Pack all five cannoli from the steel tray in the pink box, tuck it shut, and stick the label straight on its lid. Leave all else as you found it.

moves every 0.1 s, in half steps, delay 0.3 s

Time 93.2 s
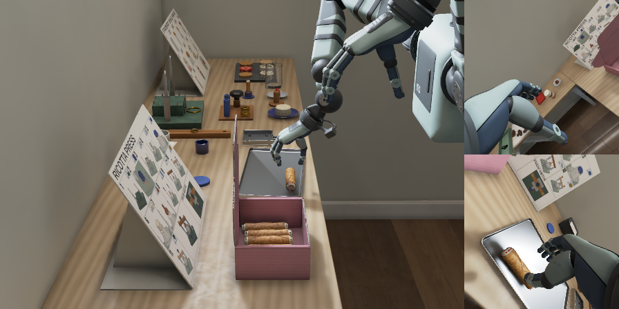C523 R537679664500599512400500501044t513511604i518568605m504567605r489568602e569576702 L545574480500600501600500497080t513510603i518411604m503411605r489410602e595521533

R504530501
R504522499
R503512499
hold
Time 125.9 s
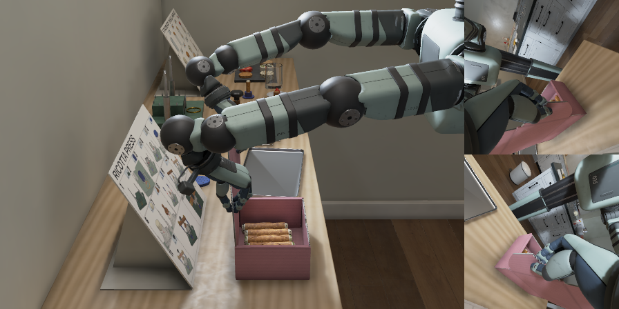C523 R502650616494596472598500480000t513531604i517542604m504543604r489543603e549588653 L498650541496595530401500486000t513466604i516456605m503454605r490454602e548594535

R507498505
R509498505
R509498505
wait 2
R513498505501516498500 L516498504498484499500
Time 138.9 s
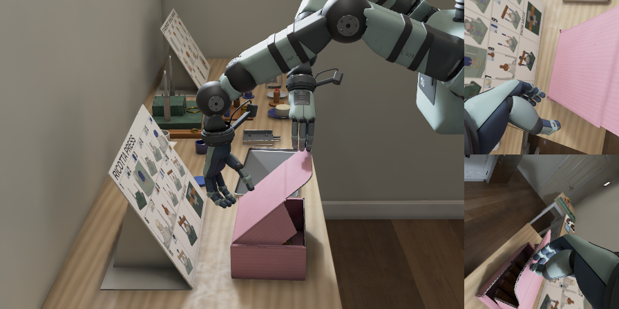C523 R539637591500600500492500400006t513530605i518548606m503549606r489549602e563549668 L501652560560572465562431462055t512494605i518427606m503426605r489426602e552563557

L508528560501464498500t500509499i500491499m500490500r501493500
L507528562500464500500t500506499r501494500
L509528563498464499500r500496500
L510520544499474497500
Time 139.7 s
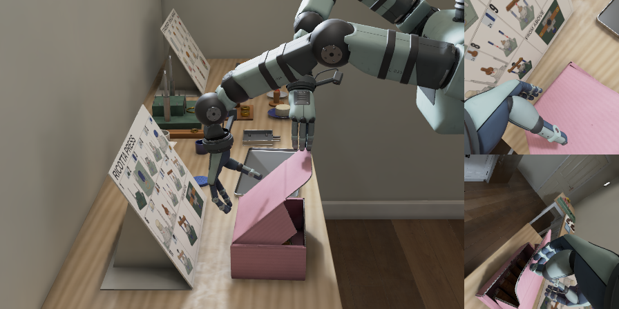C523 R539637591500600500492500400006t513530605i518548605m503549606r489549602e563549668 L503662583573568494568427494080t512510603i518413605m503411605r489410602e548575566

hold
Ri500501501 L503498499500500500500
hold
hold
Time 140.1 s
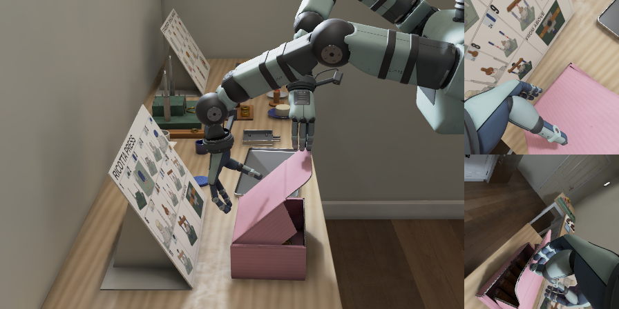C523 R539637591500600500492500400006t513530605i518548605m503549606r489549602e563549668 L503662582572569494569428494080t512511603i518413605m503411605r489410602e549575565

R499500497
hold
R501500498
hold
R503498499
L504500501
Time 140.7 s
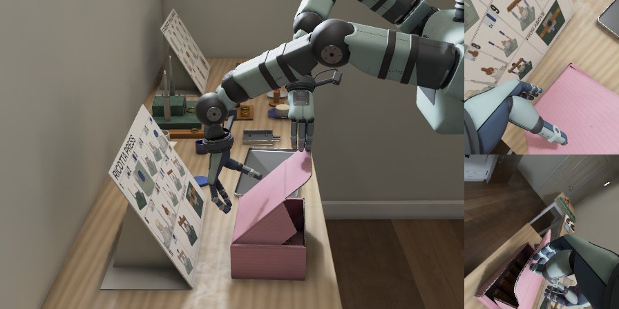C523 R538637590500600500492500400006t513530605i518549606m503549606r489549602e563549668 L503662582572569494569428494080t512511603i518413605m503411605r489410602e548575565

R505510474 L508520501499500502500
R509526439502502501500 L512548502500502506500
R524546439 L515554499502502513500
R546566461i500501500 L515542495502500518500
R554578485 L518526496503500522500
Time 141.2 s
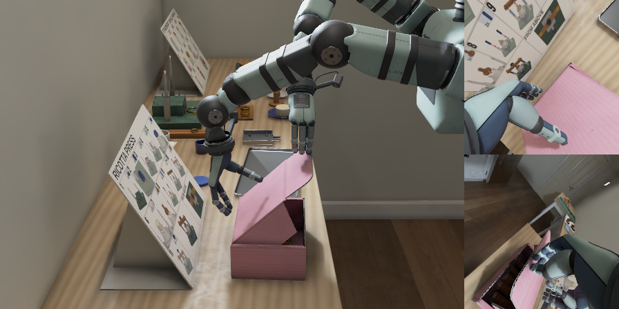C523 R539640584500600500491500400006t513530605i518548606m503549606r489549602e561551661 L504667583571570493570429494080t512511603i518413605m503411605r489410602e548577565

R552584497497500501500 L521516501502500529500
R545586499e471564481 L519510500503500533500e505474463
R537588498 L517510500502500535500i500498499e504480465
R528582499 L515510499501500532500i500498499
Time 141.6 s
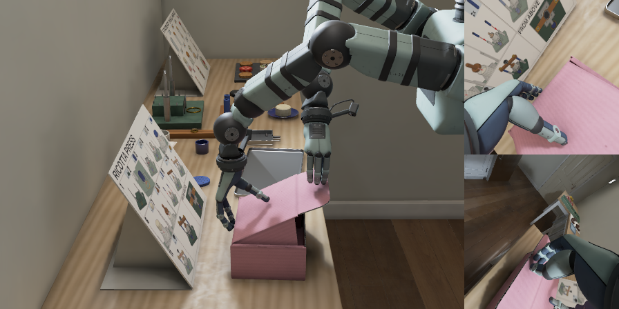C523 R547654579500600501491501400006t513530605i517548605m503549606r489549602e558556655 L507674582560580495579440492080t512511603i518413605m503411605r489410602e548574561

R522574499 L513510498502500529500i500498499
R515558499 L511506500503500520500
R506542500 L506502500502500511500i500497499
R501532503m500501500 L504502499
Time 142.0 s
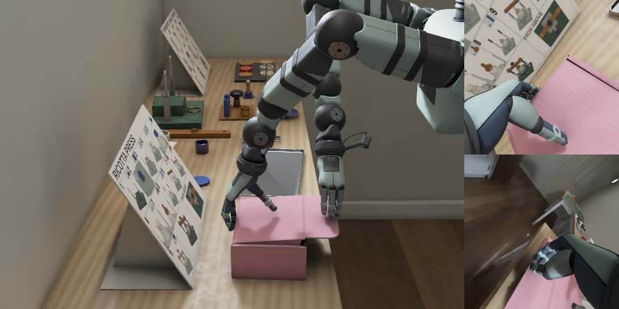C523 R555674578500600500491500400006t513530605i518549605m503549606r489549602e552573649 L509677582536593496593464491080t512511603i518412605m503411605r489410602e550568553

R495526507 L502502501499500502500
R491522507 Li500499500
R489520507 Li500501500
R501492504r500503502 L499496502499500491500
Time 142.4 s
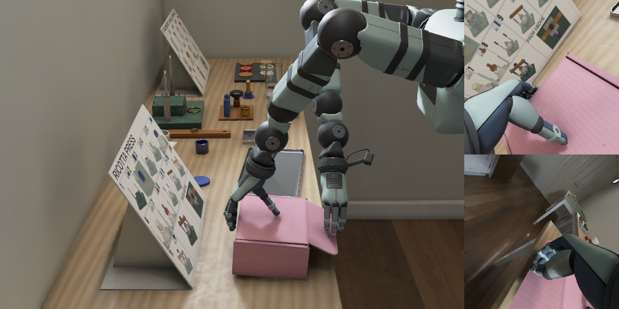C523 R556681578500600499491499400006t513530605i518549605m503548605r490548601e551579647 L510678582531595497595469491080t512511603i518410604m503411605r489410602e550567552

R516456502 L496492501498500482500
R523432500r499503501 L495488502498500476500
R529426498e515440512 L495488502497500473500
R537444498500500494500r500500499e511460510 L495490502497500473500
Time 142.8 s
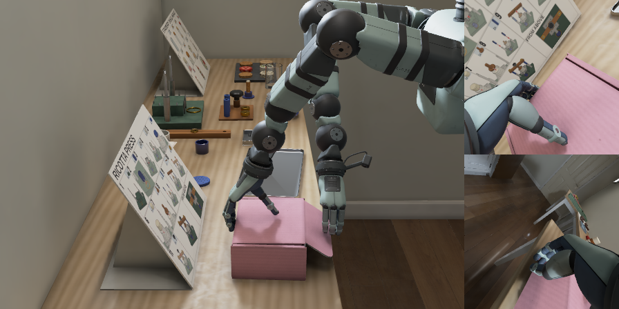C523 R556679578500600500491500400006t513530605i518549605m503548605r490549602e551577647 L509677582537593497593463491080t512511603i518411604m503410605r489410602e550568553

R543468498500500487500r500499499e504484508 L495490502499500474500
R532484499500500489500e501496504 L496492501498500482500
Rr500499500 L499496502498500493500
R504498499 L502498501
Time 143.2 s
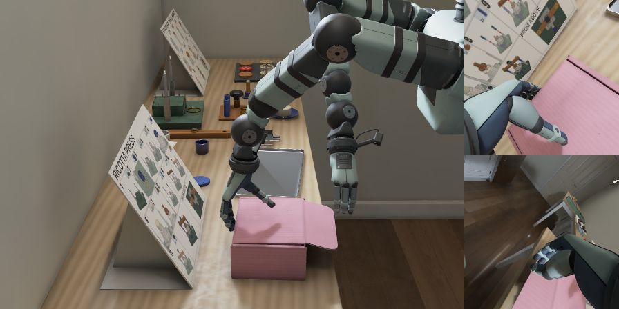C523 R563667578504600500491500400006t513530605i518549605m503548605r489550602e554567649 L508675582555584495583445492080t512511603i518411604m503410605r489410602e548572557

hold
hold
hold
hold
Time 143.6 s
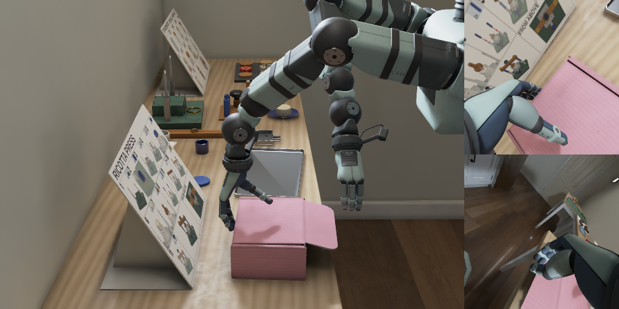C523 R565667578506600500491500400006t513530605i518549605m503548605r489549602e554567649 L507675582558582495581442492080t512511603i518411604m503410605r489410602e548573558

L504500499
hold
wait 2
Lm501501500
hold
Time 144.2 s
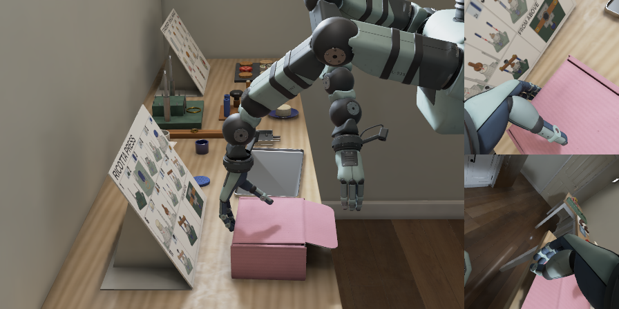C523 R565667578506600500491500400006t513530605i518549605m503548605r489549602e554567649 L508675582557582495581442492080t512511603i518411604m504410605r489410602e548572558

hold
hold
hold
hold
Lm500501500
hold
hold
hold
Lm499501500
hold
hold
hold
hold
hold
Lm500501501
hold
hold
Lm501501500
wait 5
R502532501499500497500
R501564503
R503576503499500497500 Lm500502500
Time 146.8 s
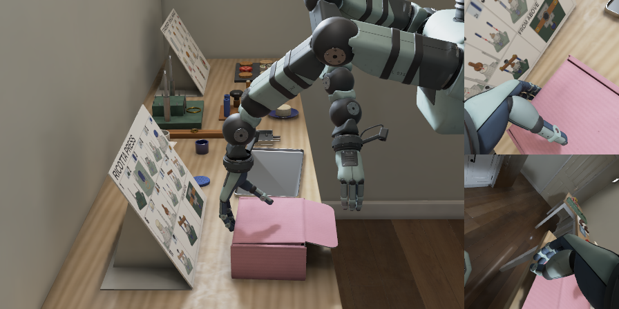C523 R565667578506600500491500400006t513530605i518549605m503548605r489549602e554567649 L508675582557582495581442492080t512511603i518411604m504410605r489410602e548572558

R501570504
R488542504 L502498501499500496500
R473510505500500500500 L502496501499498491500m499501500
R462480505 L499494502498498487500
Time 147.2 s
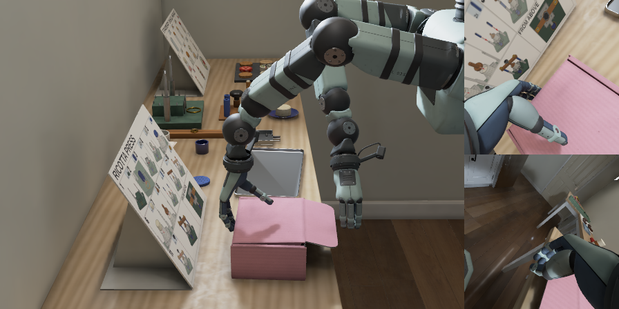C523 R565682578509600499491500400006t513530605i518549605m503548605r489549602e551580647 L508675582557582495581442492080t512511603i518411604m504411605r489410602e548572558

R456460505 L497494501499500485500
R450450508 L499496502498500482500m500504501
R449452507 L502496501497500480500i500504502m500506502
R451468506 L502498501499500480500i500505502m500507502r500503501
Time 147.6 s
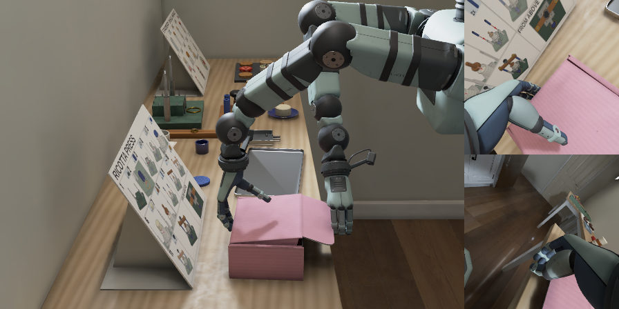C523 R558680578509600499492500400006t513530605i518549605m503548605r490549602e551578649 L506674582564577495576436493080t512511603i518408603m503407604r489408602e548576561

R457486506 L502498501500500483500i500506502
R459496507 L504498501498500487500i500506502m500508502r501503500
R464498506 L506498500498500489500
R477498505 L508496501r500501500
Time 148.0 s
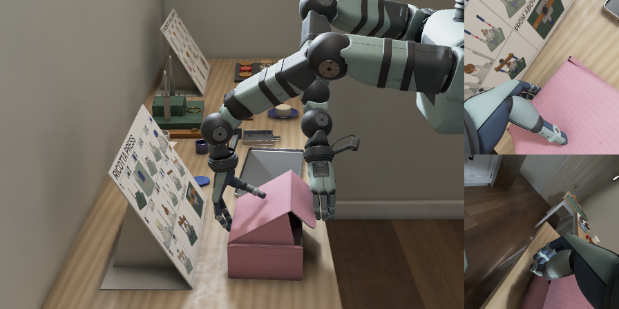C523 R550673579509600499492500400006t513530605i518549605m503548605r490549602e551574651 L505673582572569494569428494080t512511603i518409603m503408605r489409602e547581565

Lm499506501r500499500
hold
Lr500499500
Rr499500501 Li500503501
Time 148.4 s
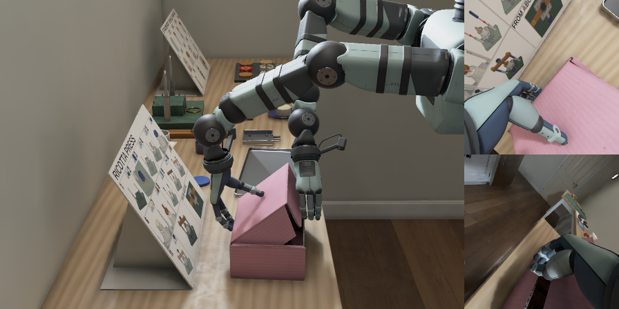C523 R544673580509600499492500400006t513530605i518549605m503548605r490549602e551575652 L505673583576564493564423494080t512510603i518412604m503410606r490411602e547586568

Li500504501
Rr499500500 Li500505501
hold
Li499505501m500504500
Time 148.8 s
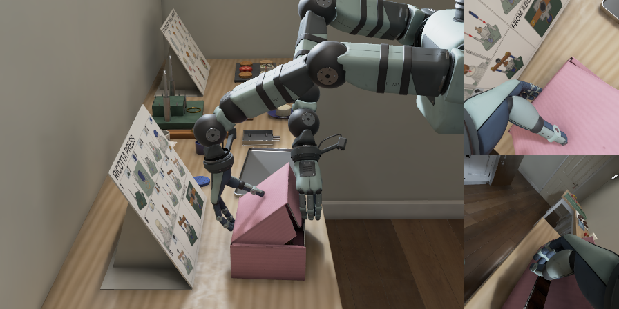C523 R544673580509600499491500400006t513530605i518549605m503548605r489550603e551575652 L505673583576564493564423494080t512511603i518412604m503411606r490410602e547586568

Li499506501
R497496503502502511500 L507498498501500503500i499507502
R495496502502502524500e503490497 L509500499502500507500i500508502m501502500
R497496503502502529500r500499500 L511500500500500511500i500508502
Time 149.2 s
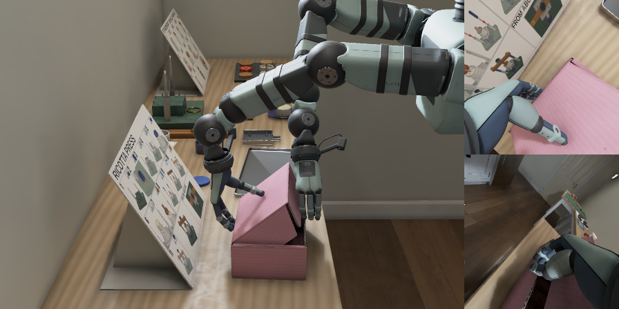C523 R544673580509600499491500400006t513530605i518549605m503548605r489549602e551575652 L505673583576564493564423494080t512511603i517414605m503412605r490410602e547586568

R497496503502502529500 L513500500498500510500m501500500
R497498503502502529500 L511502498500500511500m500497500
R497500501501500526500r500499499 L511504498501500515500
R498500499501500522500 L513506498502500518500t501497501
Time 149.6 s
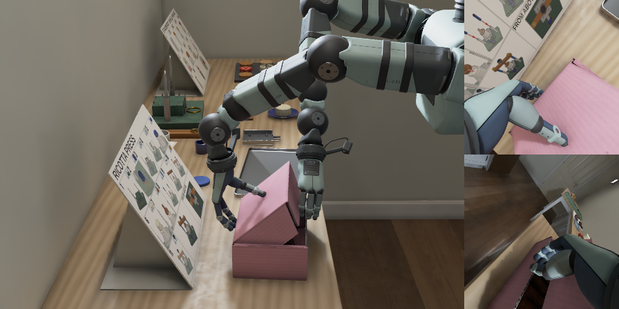C523 R542673580492600501491500400006t513530605i518549605m503548605r489549603e552572651 L505673583573569493568427493080t512512603i517418606m504414605r490410602e547582566

R500502500501502520500 L513506498502500518500t500496502m500499500
R503502499501502515500 L513508498501500520500t500495502
R506500500501500509500r500501500 L513508498501500520500t500495502i500501500
R506500500 L513508498501500520500t500494502
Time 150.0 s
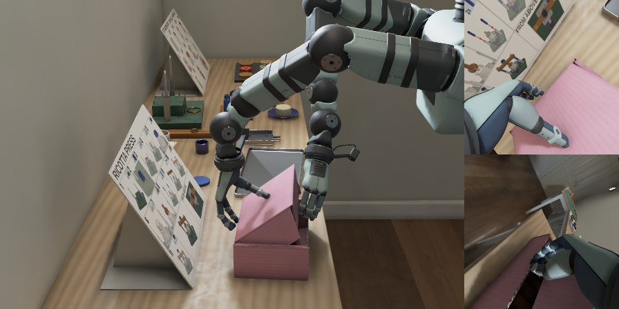C523 R541674581473596503490500400006t513530605i518549605m503548605r489548602e553570646 L507674583564577494576436493080t513513602i517421606m504411606r490410602e548575560

R510498502500500500500r500501501 L513508498501500520500
R536486513498500493500 L511510498501500520500t500494502i499500500
R562472529495500485500t500499500i500501500m500502500r500502501 L511510500501500520500
R554466558488498485500t500497500i500503500m500503500r500503500e495480579 L508508501501500522500i500501500e500498481
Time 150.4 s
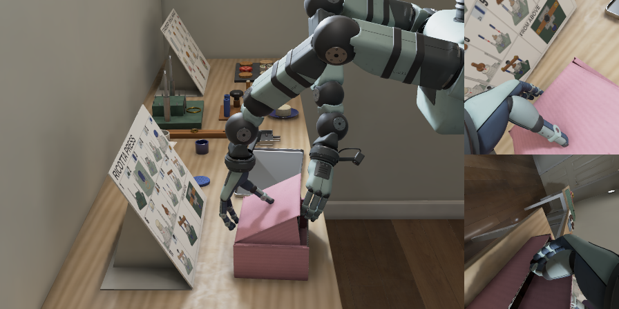C523 R542674580470595503491500400006t513530605i518549605m503548605r490549602e554570645 L508675582552585495585448492080t513512603i517420606m504411606r490410602e549571556

R532468588482496485500t500499500i500501500m500501500r500501500e494494623 L506508502502500524500t499495502
R515472605479496486500t500496500i500504500m500504500r500503500e505506653 L504510501502500524500
R509472610479496488500t500499500i500501500m500501500r500501500 L504510501502500524500
R509472610476496489500t500496500i500504500m500504500r500504500 L502508501501500522500t499494502i500496500
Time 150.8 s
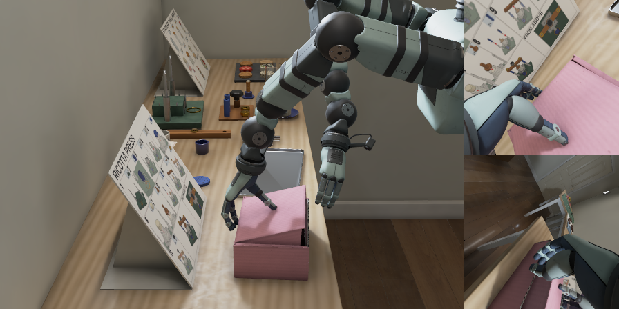C523 R553668592479598495492493401010t513528605i518551605m503551605r490551602e553566661 L509677582538592497592461491080t513511603i517420606m504411606r490410602e549569552

R511474604478496490500t500496500i500504500m500504500r500505500 L501506498502500518500i500492499
R509484565486498493500t500496500i500504500 L501506498503500516500i500492498
R503494520 L501506498502500513500
L499506496501500509500t501494502
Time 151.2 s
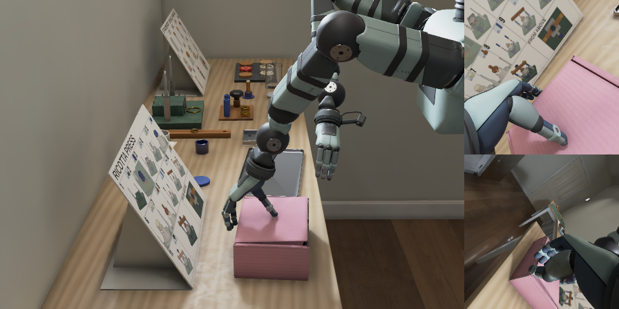C523 R555661614488597477493476403017t512524605i518554605m503554605r490555602e562568694 L508678583525597497596475491080t512511603i517415606m504411606r490410602e549569550

Lt502495502
hold
R502498501
R501498504t500499500m500501500 L503496499t500494502i500501501m500501500r500502500
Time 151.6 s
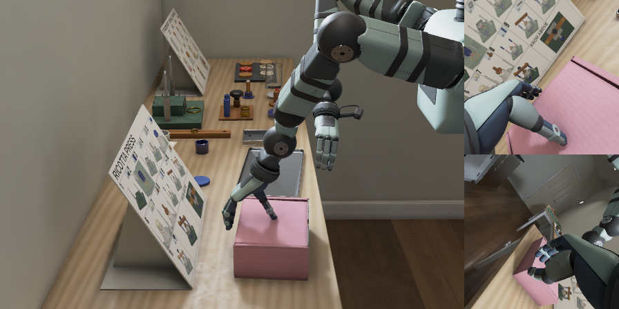C523 R555661617489596475493474404022t512522605i518557605m503556605r490557603e564568698 L508679583519598498598481491080t513511603i517412604m504411606r490410602e549569550

R478498526494512500500i500501500r500501500 L501460498i500505501m500504500r500505500
R451494553487524502500m500501500 L499418496501500504500t500492501i500508501m500508500r500508500
R443492564482530502500 L501396496t500491500i500509500m500510500r500509500
R445492563484532503500 L501392496499500504500t500490500i500510500m500511500r500510500
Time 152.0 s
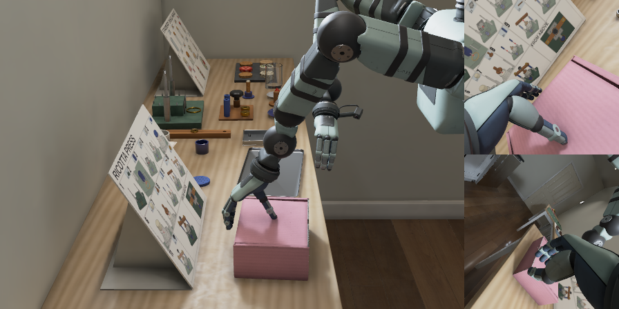C523 R553661619489596474489472405022t512522605i518557605m503557605r490558603e565569701 L508676582519598498598481491080t513507604i517414605m504412606r490412602e550566549

R447492559486532503500 L495392490497502508500t500490500i500510500m500510500r500511500
R446492555486532503500 L490398481498502510500t500490500i500510500m500510500r500511500
R448492551485534505500 L480410467498504516500t500498500i501500500m500501500r500506500
R446492551487534506500 L469426455496506524500t500493500i500503500m500502500r500505500
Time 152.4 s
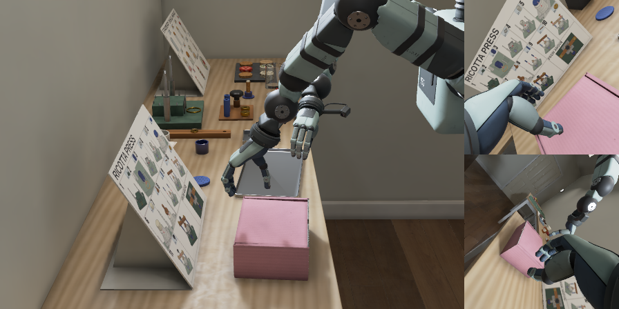C523 R540659633480592466468461414023t512522605i518558605m503557605r490558603e575573713 L507653581514599497598485490057t513496605i517427606m504426606r490425602e559550546

R449490548489534507500 L463466444495508530500t499500500i500503500m500503500r500502500
R451490546488534509500 L457502436496510535500t500497500m500505500r500502500
R451490548490534509500 L455520424497512533500t500497499m500502499
R450490546490534509500 L456522414500516530500t501489498i500505499m500503499
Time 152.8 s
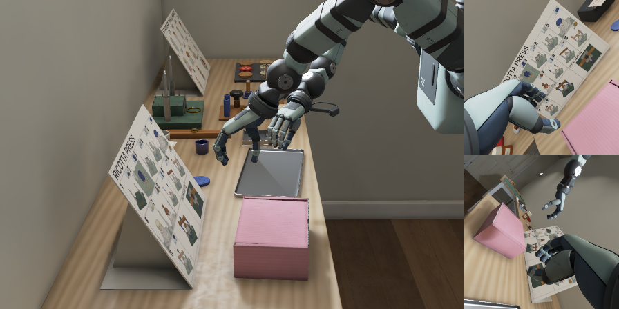C523 R527657644467587463449451429023t512522605i518558605m503557605r490558603e581579720 L500638573497600495599502486045t513489605i517432606m504430606r490433602e567542539

R450490544490534511500 L469514402503520522500t500499500i500501500m500501500e514544401
R453490543491534512500 L487504393505520510500e532538399
R454490545491534512500 L521498399507524498500e549528405
R454492545491534512500 L553496417508530495500
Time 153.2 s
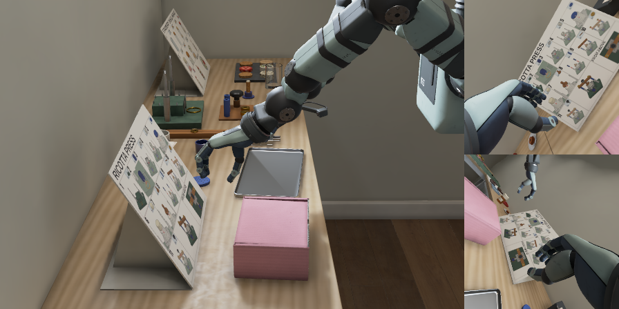C523 R515655655452581467437442449023t512522605i518558605m503557605r490558603e584584723 L490642555476597496594523475035t513483604i517436605m504434605r490433602e568550522

R454496545493534512500 L582502449512530502500
R454498545495534513500 L600512481513528511500
R455498543495534513500 L605518504515524518500
R453500543495536513500 L603522514516522521500
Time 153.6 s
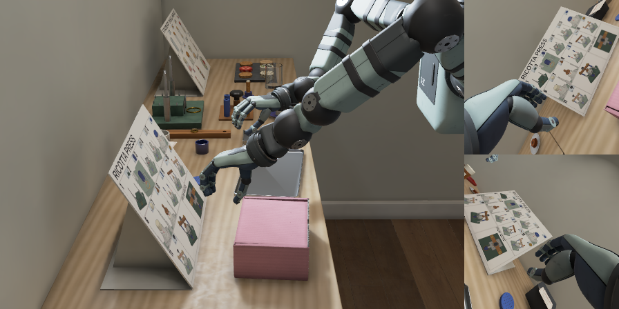C523 R503654666438575477431434470023t512522605i518558605m503557605r490558603e582589722 L500642537476597508587525458040t513487605i517435606m504434605r490433602e582555501

R455506543496536511500 L591530518515518518500
R455510543496534511500 L577534517512516515500e528542474
R455514543498534512500 L545524510507510509500e503520492
R457520542498534512500 Le496506499
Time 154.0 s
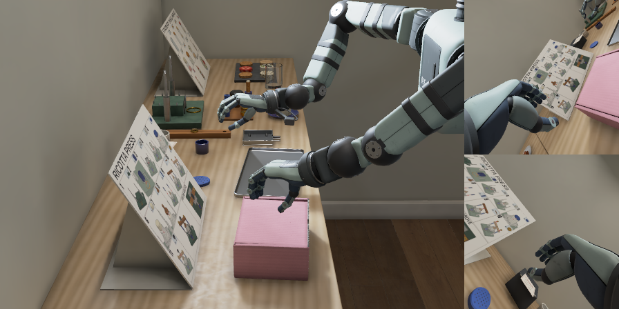C523 R492654676428569493432427491023t512522605i518558605m503557605r490558603e577595718 L521647540465591524575542449040t513487605i517435606m504434605r490433602e599567487

R462530540498534512500
R466534537500532511500
R482522521500518506500
R497506508499506502500
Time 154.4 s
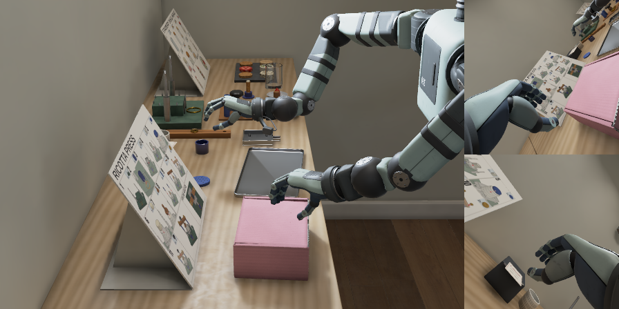C523 R482659686423562511438422509023t512522605i518558605m503557605r490558603e570604711 L526650542462588528571547447040t513487605i517435606m504434605r490434602e599569486

hold
hold
hold
B507501500
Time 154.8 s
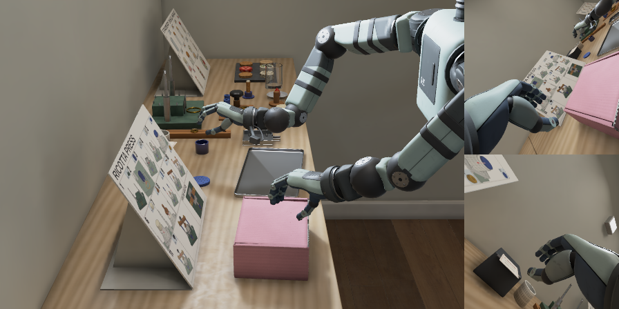C523 R479662689422560518441420514023t512522605i518558605m503557605r490558603e568608707 L526650541462588528571547447040t513487605i517435606m504434605r490434602e599569486

B519502500
R496502499 B531503500
B537503500
B537504500
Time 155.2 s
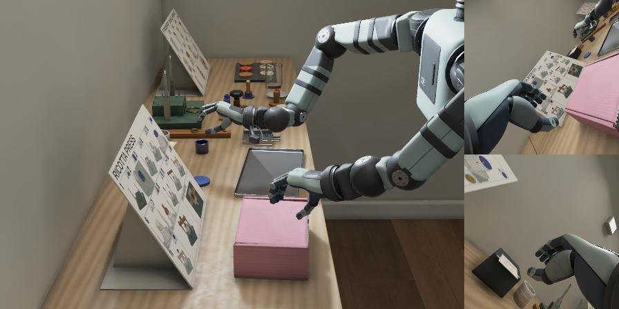C523 R477661689422560518442420514023t512522605i518558605m503557605r490558603e565608707 L524649541462588528571547447040t513487605i517435606m504434605r490434602e596569486

B531503500
B519502500
L518492502
hold
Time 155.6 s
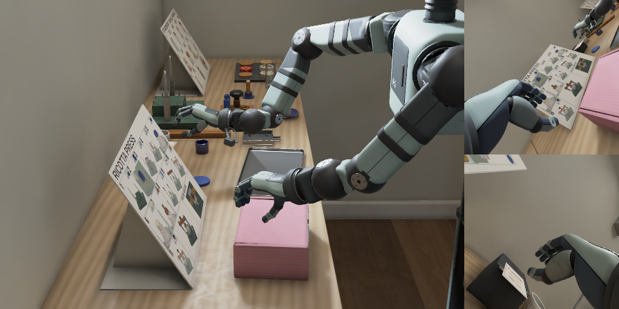C523 R459663688423561518441421514023t512522605i518558605m503557605r490558603e549608706 L505651540463589528571546447040t513487605i517435606m504434605r490434602e580569485

hold
hold
hold
hold
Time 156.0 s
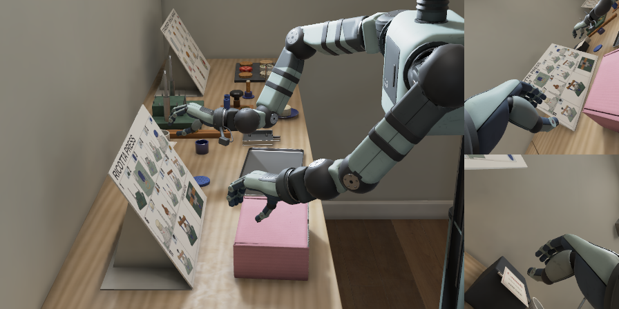C523 R460661688422560518442420514023t512522605i518558605m503557605r490558603e548608706 L507649540462588528571547447040t513487605i517435606m504434605r490434602e579569485

hold
hold
hold
hold
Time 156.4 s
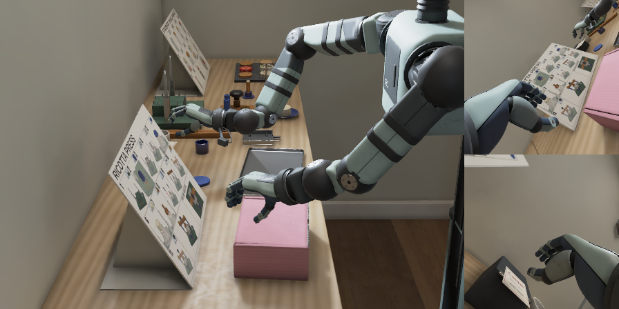C523 R458663688422560518441420514023t512522605i518558605m503557605r490558603e548608706 L505650540463588528571547447040t513487605i517435606m504434605r490434602e579569485

R498528499502500511500
R497558497505500521500
R498568493506500525500
R498558495506502525500
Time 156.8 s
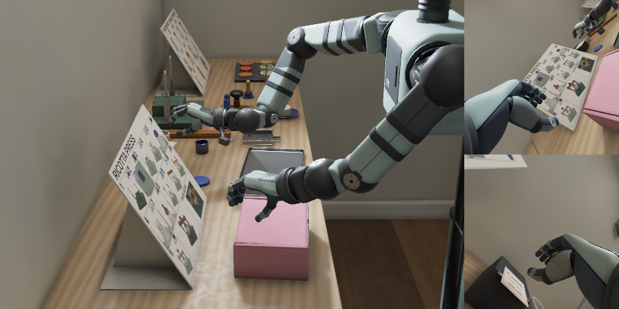C523 R459664688420558519444418513023t512522605i518558605m503557605r490558603e547611704 L506650540462588528571547447040t513487605i517435606m504434605r490434602e579569485

R492540497505502517500
R482518504501500509500r500499500
R475508510
R475506510500502500500t500502500i500498500m500499500r500497500
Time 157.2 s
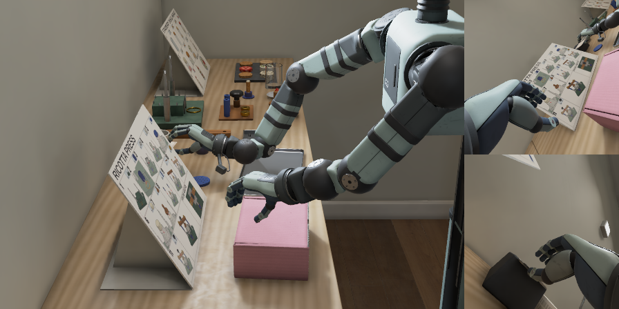C523 R456677687412543521458410510023t512522605i518558605m503557605r490558603e547631689 L506650540463588528571547447040t513487605i517435606m504434605r490434602e579569485

R485502505m500498500r500496500
Rt501508498i500496499r500495500
R504500499t500501500i500498500r500498500
Rt500503500i500496500m500497500r500496500
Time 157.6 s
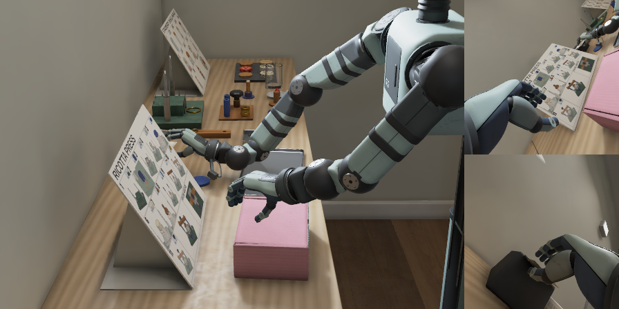C523 R451679689412542522459409510021t512523605i518556605m503556605r490556603e548635685 L506650540462588528571547447040t513487605i517435606m504434605r490434602e579569485

Ri500496500m500496500r500495500
R504498501t500504500i500495500m500496500r500494500
Rt500504500i500495500m500496500r500494499
Rt500504500i500495500m500496500r500494499
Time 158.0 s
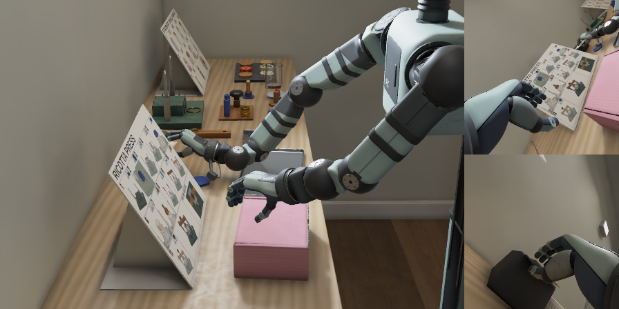C523 R451679689412542522459409510013t513527604i518552605m503553605r490551603e548635685 L506650540462588528571547447040t513487605i517435606m504434605r490434602e579569485

Rt500504500i500495500m500495500r500495500
Rt500504500i500495500m500495500
Rt500504500i500495500m500495500
Rt500501500i500499499m500495500
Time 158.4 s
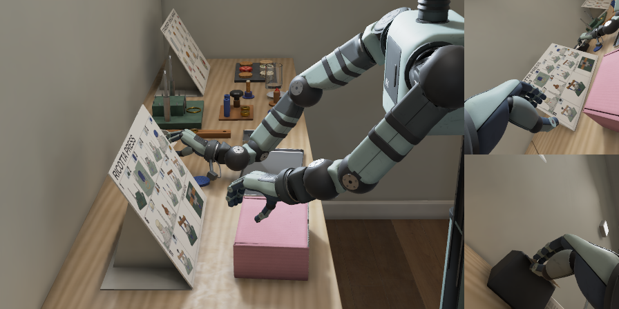C523 R452679689412542522459409510003t513531604i518546606m503548605r489543602e548635685 L506650540462588528571547447040t513487605i517435606m504434605r490434602e579569485

Rt501513495i499491496m500497498r500497500
R502500501t503525487i498485492m501495496
Rt505533480i498481489m501492494
Rt504530482i497480489
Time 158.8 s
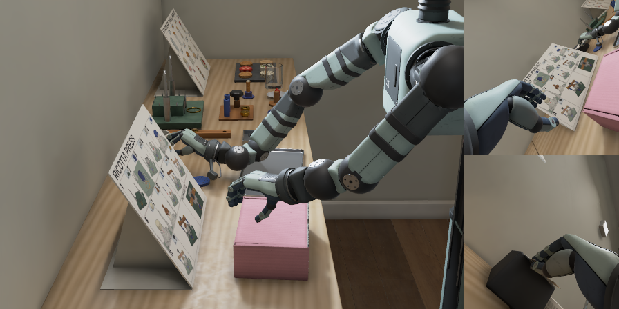C523 R452679689412542522460409510000t513533605i518543606m503544606r489541603e548635685 L506650540462588528571547447040t513487605i517435606m504434605r490434602e579569485

Rt503528484i495478489m500490495
Rt503526485
Ri497477488
R504504501499500496500
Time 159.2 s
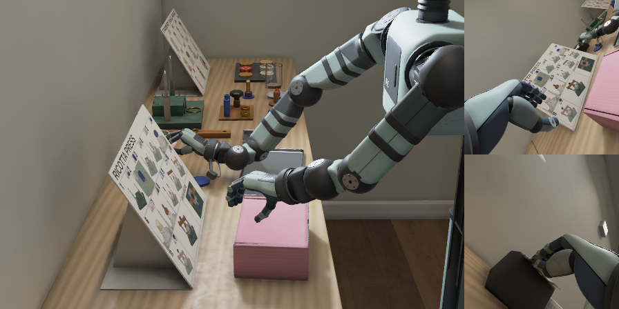C523 R451678689412542522460409510000t513538603i518544606m504545605r489539603e548635685 L506650540463588528571547447040t513487605i517435606m504434605r490434602e579569485

R501500503497500484500
R498496506494500470500
R496496505492500463500
R495494507490500462500
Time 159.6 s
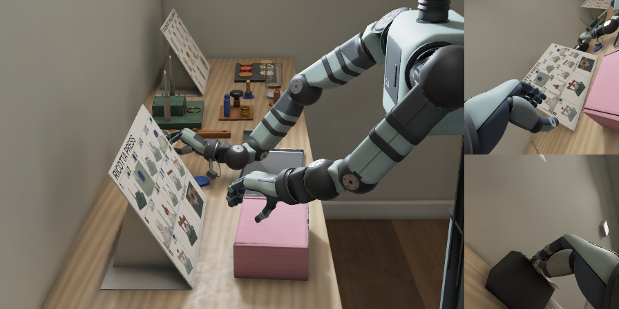C523 R451678689414546522456411511000t513538603i518544606m503545605r489539603e547632688 L506650540462588528571547447040t513487605i517435606m504434605r490434602e579569485

R495496507490500462500
R493496508490500462500e512452545
R493496508491500461500
R492496510490500462500
